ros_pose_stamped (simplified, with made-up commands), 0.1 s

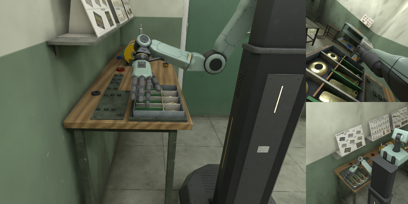R -89 501 48, -23 0 -97, -97 0 23, 10, tips 69 124 88, 29 122 150, 6 184 122, -22 173 116. Base. Camera -880 478 407, 90 -1 -43, 0 -100 2
pose: {position: {x: -0.0891, y: 0.5005, z: 0.0480}, orientation: {x: 0.703, y: -0.702, z: -0.081, w: 0.080}}
gripper: {position: 0.0099}
thumb: {thumb_x: 0.0691, thumb_y: 0.1240, thumb_z: 0.0879}
index: {index_x: 0.0291, index_y: 0.1220, index_z: 0.1502}
middle: {middle_x: 0.0059, middle_y: 0.1840, middle_z: 0.1216}
ring: {ring_x: -0.0222, ring_y: 0.1731, ring_z: 0.1163}
base: {forward: 0.0000, left: 0.0000, turn_left: 0.000}

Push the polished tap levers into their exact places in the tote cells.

pose: {position: {x: -0.0895, y: 0.4995, z: 0.0325}, orientation: {x: 0.703, y: -0.702, z: -0.080, w: 0.080}}
gripper: {position: 0.0094}
thumb: {thumb_x: 0.0692, thumb_y: 0.1238, thumb_z: 0.0878}
index: {index_x: 0.0290, index_y: 0.1211, index_z: 0.1502}
base: {forward: 0.0000, left: 0.0000, turn_left: 0.001}
